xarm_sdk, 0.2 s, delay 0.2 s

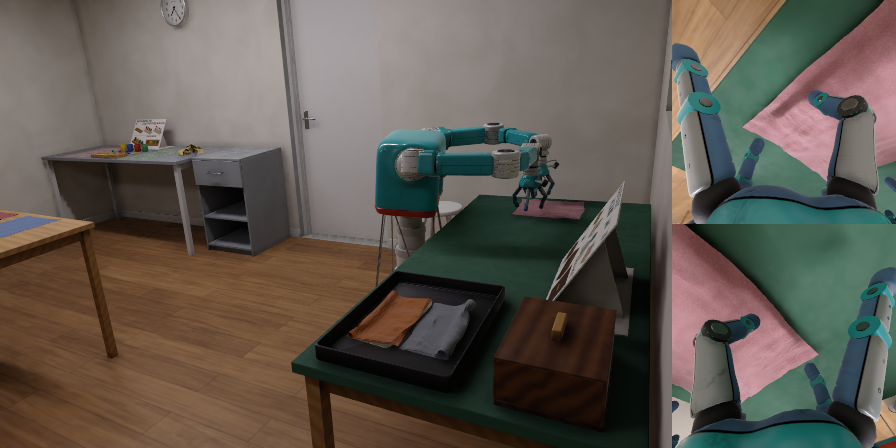R 479 -33 46, 1 0 -100, -97 23 -1, 74, tips 0 -42 123, 95 0 109, 0 46 123, -96 0 109. L 530 177 47, -1 0 -100, 98 -22 -1, 73, tips 0 42 123, 95 0 110, 0 -44 123, -96 0 108. Base. Camera 288 -2124 635, -27 92 -29, 96 26 -8
right.set_servo_cartesian([479.3, -33.0, 46.4, -179.6, 0.1, -103.2])
right.set_gripper_position(501)
right.move_thumb(0.0, -42.2, 123.4)
right.move_index(95.5, 0.0, 109.2)
right.move_middle(0.0, 45.6, 122.9)
right.move_ring(-96.0, 0.0, 108.7)
left.set_servo_cartesian([530.4, 177.3, 47.1, -179.6, 0.4, 77.4])
left.set_gripper_position(490)
left.move_thumb(0.0, 42.1, 122.9)
left.move_index(95.2, 0.0, 109.5)
left.move_middle(0.0, -44.0, 123.3)
left.move_ring(-96.4, 0.0, 108.4)
base.move(0.0, 0.0, 0.0)

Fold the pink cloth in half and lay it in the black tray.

right.set_servo_cartesian([525.5, -45.3, 50.0, -179.5, -0.4, -104.4])
right.set_gripper_position(475)
right.move_thumb(0.0, -42.0, 123.6)
right.move_index(97.0, 0.0, 107.8)
right.move_middle(0.0, 41.7, 122.6)
right.move_ring(-96.0, 0.0, 108.9)
left.set_servo_cartesian([577.3, 169.7, 51.1, -180.2, 0.5, 76.3])
left.set_gripper_position(478)
left.move_thumb(0.0, 42.0, 123.0)
left.move_index(97.0, 0.0, 107.9)
left.move_middle(0.0, -42.2, 123.3)
left.move_ring(-96.6, 0.0, 108.6)
